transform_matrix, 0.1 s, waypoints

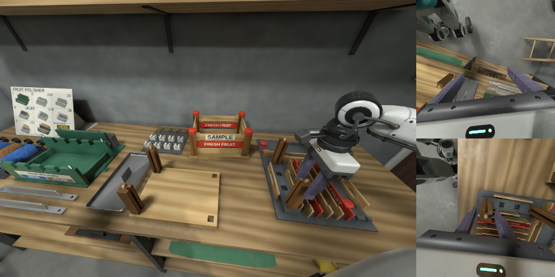R 292 -399 145, -1 0 -100, 89 -45 -1, 54. L 381 381 298, 0 0 -100, 0 100 0, 128. Base. Camera 152 -29 526, 75 -27 -60, -34 -94 0
right matrix: 0.454 0.891 -0.013 0.292 0.891 -0.454 -0.003 -0.399 -0.009 -0.010 -1.000 0.145; gripper: 0.054
left matrix: -1.000 0.000 0.000 0.381 0.000 1.000 0.000 0.381 0.000 0.000 -1.000 0.298; gripper: 0.128
base: 0.000 0.000 0.000

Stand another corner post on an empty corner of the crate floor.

right matrix: 0.453 0.891 -0.009 0.292 0.891 -0.453 -0.003 -0.399 -0.006 -0.007 -1.000 0.127
left matrix: -1.000 0.000 0.000 0.382 0.000 1.000 0.000 0.382 0.000 0.000 -1.000 0.297
